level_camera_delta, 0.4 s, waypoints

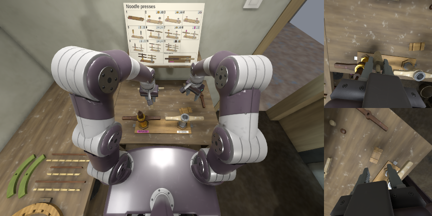R 192 551 449, 10 99 9, 70 0 -72, 53. L -67 538 414, 0 98 17, 100 1 -6, 29. Base. Head 0 57. Camera 759, 0 84 54, 100 0 0

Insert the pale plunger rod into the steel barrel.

R614524541501445499501 L610466460499518499490 B500500500 E499500
